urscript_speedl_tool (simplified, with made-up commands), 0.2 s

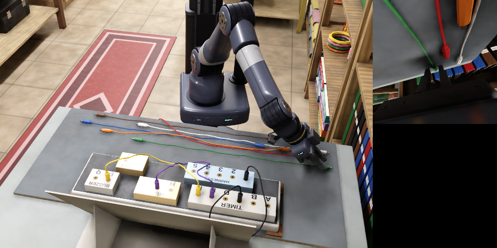R 406 866 863, 69 71 -14, 20 -1 98, 22. Base. Camera 1022, 0 64 77, 100 -1 0

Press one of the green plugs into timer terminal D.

speedl(in_tool([0.012, 0.000, 0.033, 0.00, 0.00, 0.00]), a=5)
rq_move(205)
set_base([0.000, 0.000, 0.00])
